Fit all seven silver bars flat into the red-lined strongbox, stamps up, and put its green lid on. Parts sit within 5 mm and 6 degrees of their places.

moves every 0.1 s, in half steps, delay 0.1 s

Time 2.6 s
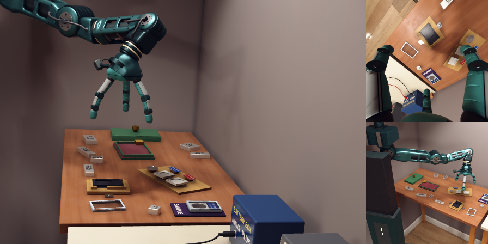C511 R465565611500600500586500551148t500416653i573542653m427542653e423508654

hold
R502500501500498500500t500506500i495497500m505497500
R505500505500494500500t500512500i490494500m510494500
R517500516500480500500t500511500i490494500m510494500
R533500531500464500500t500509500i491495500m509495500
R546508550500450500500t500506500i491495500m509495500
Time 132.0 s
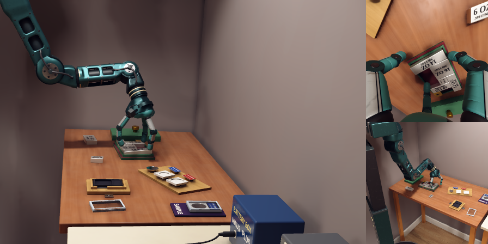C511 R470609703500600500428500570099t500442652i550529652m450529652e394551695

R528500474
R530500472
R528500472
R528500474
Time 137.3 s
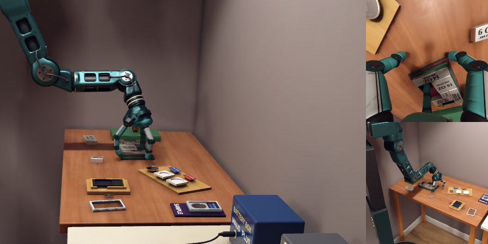C511 R469615695500600500428500569101t500442652i550529652m448530653e392552692

R496490507m507496500
R493476506
R488462501500502500500t500502500i498499500m502499500
R469456491500506500500t500507500i493496500m497501500
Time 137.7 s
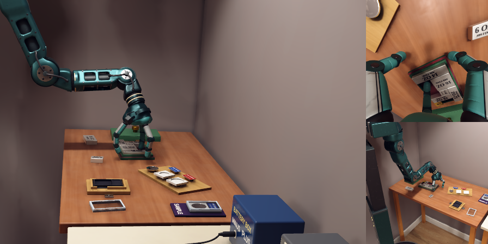C511 R468612696500600500428500570097t500442652i550529652m453527653e391552692

R444462483500510500500t500511500i490494500
R414476472500514502500t500511500i490494500m497502500
R396490465500516502500t500512500i490494500
R393506461499516502500t500512500i490494500
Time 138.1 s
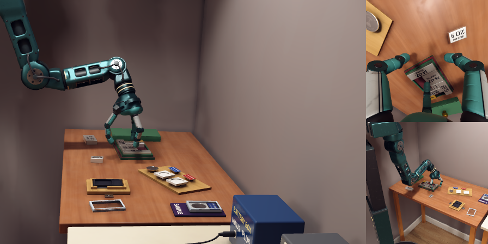C511 R458605692501600500433500574085t500452652i542524652m451528653e382556690

R406518464498516500500t500512500i490494500
R435528473500512500500m501500500
R463530483500508502500t500507498i490494497m514492499
R485524489t500501500i499499500m502499500
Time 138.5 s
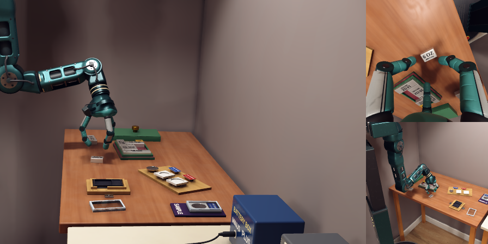C511 R439607685501600500441500581068t500466652i531518653m451529653e364559685

R497514495t500503501i498499501m504498500
R501506498i500500501m504498500
Rm510494500
R500500500m510494500
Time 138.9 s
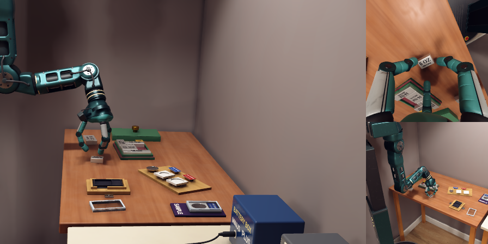C511 R437611684500600500442500582058t500469653i527516653m457525653e362559685

Rm510494500
Rt500501499i499499500m508495500
Rt500512495i485491494m514492495
Rt500499500i499500500m501499500
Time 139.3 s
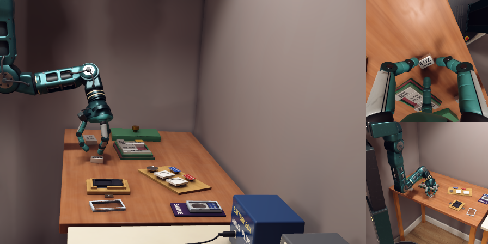C511 R437611684500600500442500582048t500470653i526515652m469518653e362559685

Rt500498501i501501501m500500501
Rt500493502i507504503m498501502
R500504500
R500508500500502500500
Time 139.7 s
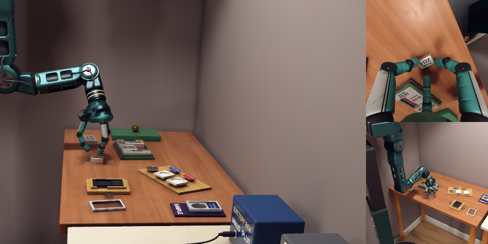C511 R437611684500600500442500582043t500471652i524514652m472516652e362559685

R500516500i501501500
R502524500500502498500
R500528500
R500526500
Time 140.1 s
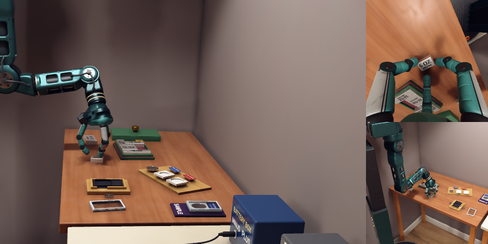C511 R437614684500600500443500582044t500470652i526515652m473516652e362559685

R500518500
R502510500
R500506500
hold
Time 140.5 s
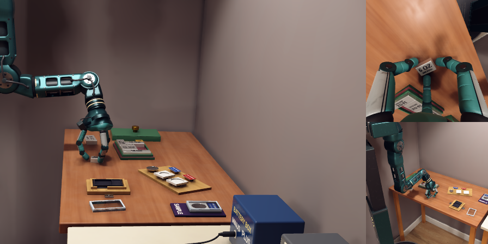C511 R437618684501600500443500582044t500470652i526515652m473515652e362559685

hold
Rt500502500i498499500m502499500
Rt500504500i496498500m504498500
Rt500504500
Rt500504500i496498500m504498500
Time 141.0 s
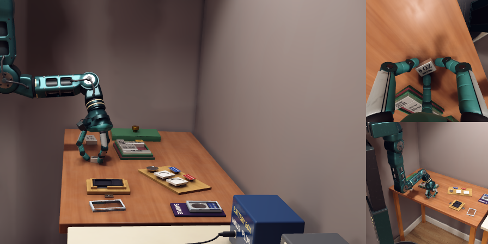C511 R437619684501600500443500582039t500472652i524514652m475514652e362559685

Rt500504500i496498500m504498500
Rt500504500i496498500m504498500
Rt500504500i498499500m504498500
Rt500501500m501499500
Rt500504498i493496497m507496497
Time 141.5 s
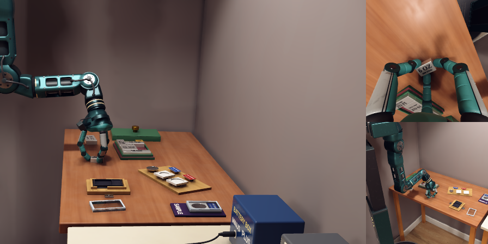C511 R437618684501600500443500582031t500477653i521512653m479512653e362559685

Rt500509496i487493494m512493494
Rt500512495i484491492m516491492
hold
Ri489494494
Ri490494495
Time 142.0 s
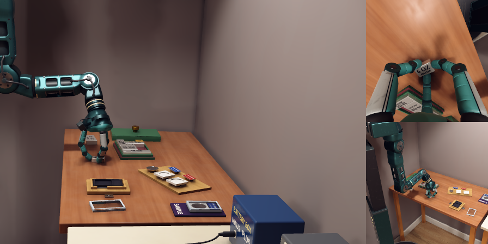C511 R437619684501600500443500582026t500478652i516509651m480511652e362559685

Rm514491493
Rt500511495i491495496m514491493
hold
hold
R502498501t500509496i493496497m511492494
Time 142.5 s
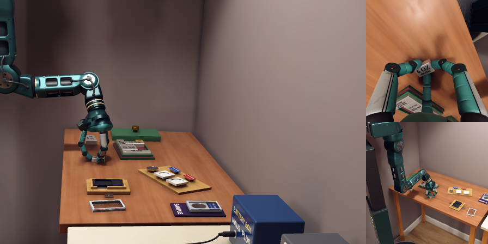C511 R437619684501600500443500582026t500478652i516509651m480511652e362559685

Rt500507497i495497498m509493496
Rm509493496
Ri495497498m509492496
Rm509492495
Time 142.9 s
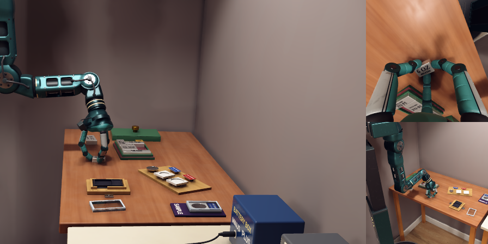C511 R437619684501600500443500582026t500478652i517510651m480512652e362559685

R500496500m509492495
R500492500m509492495
R500482500m509492495
R500468502m509491495
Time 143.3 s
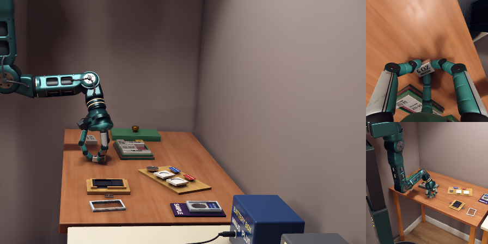C511 R437617684501600500443500582026t500478652i517510651m480511652e362559685

R506456515500498500500i495497498m509491495
R513448534500496500500t500508497m509491495
R523452558500494500500t500510496i493496497m511490494
R534462584500490502500t499511495i492495496m512489493
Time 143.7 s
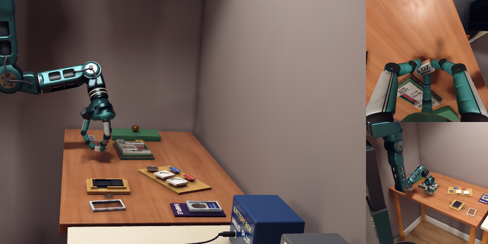C511 R439608688501600500442501581026t500478652i517510652m480511652e364559685

R543476605500488502500i491494495m513488492
R549488618500488500500m513488492
R550496621500488500500i492495496m512488493
R548498622502488500500t499511495i492495496m512488493
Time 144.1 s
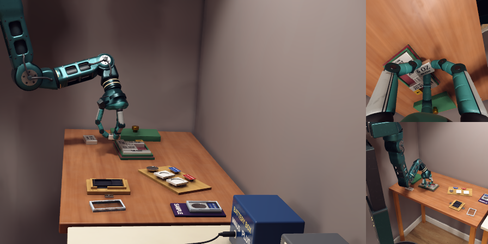C511 R448604710500600499435501576026t500478652i516509651m480511652e377557693

R543502613502490500500m512488493
R537512596502490500500m512488492
R528520569502492500500t499512495i493495497m512487493
R517526541502494500500t499512495m512487493
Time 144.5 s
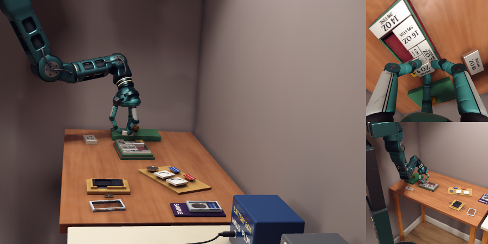C511 R456606733500600499430500571026t500478652i516509651m480511652e389550706

R509522518t499512495m512487493
R503514505m513487492
R500506500i493495496m513487492
Rm513487492
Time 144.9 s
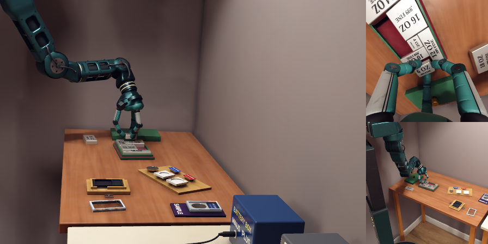C511 R458610737500600500428500570026t500478652i516510651m480511652e393548710

Rm513487492
Rt499512495i494496497m513487492
Rt499512494i494496497m513486492
Rt499512494i494496497m513486492
Rt499512495i494496497m513486492
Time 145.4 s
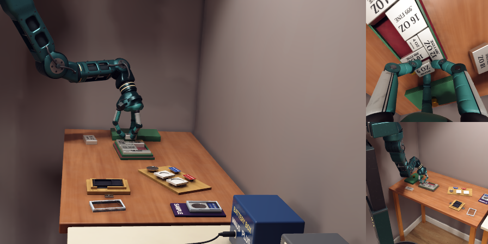C511 R458611737500600500428500570026t500478651i517510651m480511652e393548709

Rt499511495i494496497m512486492
Rt499511495i494496497m512486492
Rt499512495m512486492
Rt499512495i495496498m512486492
R500500500t499512495i495496498m512486492
R500502500t499512495i495496498m512486492
R498504500t499512495i495496497m512486492
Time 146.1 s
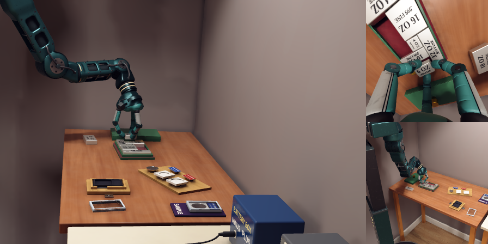C511 R458611737500600500428500570026t500478651i517510652m480511652e393548709

R498506500501500498500t499512495i495496497m512486492
R498506500t499512495i495496497m512486492
R500504500t499512495i495496498m512486492
R500502498t499512495i495496498m512486492
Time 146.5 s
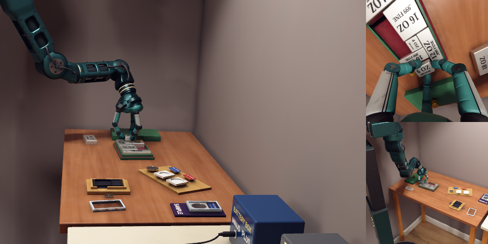C511 R458612737501600501428500570026t500478652i517510651m480511652e392548709

R500502498t499512495i495496498m512486492
R500502498t499512495i495496498m512486492
R500502498t499512495i495496498m512486493
R500502498t499512495i495496498m512486493
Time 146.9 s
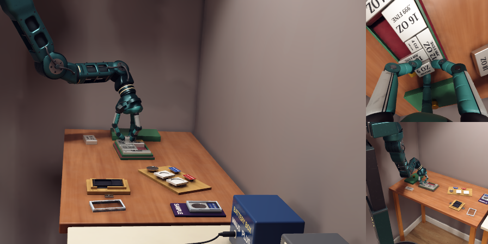C511 R458613737501600501428500570026t500478652i517510652m480511652e392548709

Rt499512495i495496498m512486492
Rt499512495i495496498m513485492
Rt499512495i496496498m513485492
Rt499512495i496496498m512485492
Rt500506497i498498499m506492496
Rt500501500i499500500m500500501
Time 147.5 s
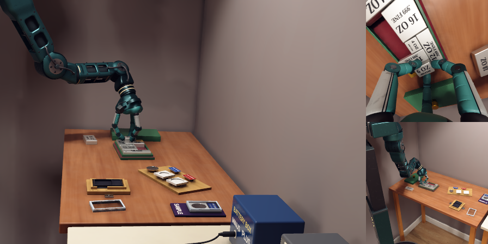C511 R458613736501600501429500570026t500478652i517510651m480511652e392548709

R500502498t500499500i501500500m499500500
Rt500498500i502501500m499501500
Rm499500499
R500502500t500497500i503502500m499500499
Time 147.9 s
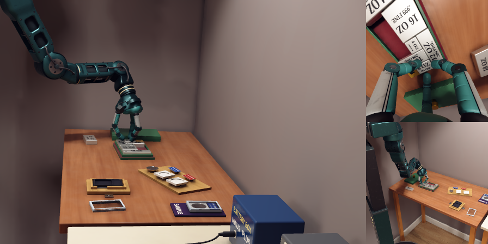C511 R458613736501600501429500570027t500478651i516510651m479512652e392548709

hold
Ri503502501
Rt500498501
Rt500498501
Rt500498501
Rm500500501
Rt500498501i502501502
R500500500
R500496500
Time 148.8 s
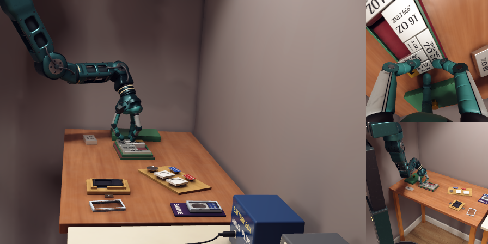C511 R458613736501600501428501570031t500475651i519511651m478512652e392548709

R500488500
R498474500t500501500i502501501
R488466503500494500500t500496500i506504500m495503500
R473464507500486500500t500490500i511506499m490506500
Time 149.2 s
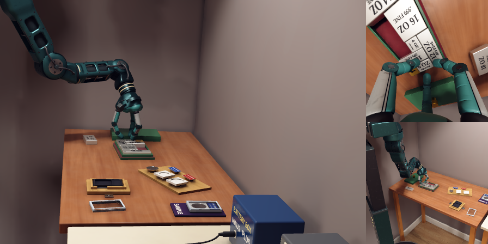C511 R458610736501600501429500570033t500474652i520512653m479512652e392549709

R448472515498476500500t500484500i515509499m486508500
R423482522498464500500t500482500i517510500m484509500
R402494529499456502500t500485500i515508500m486508500
R391500532500454502500
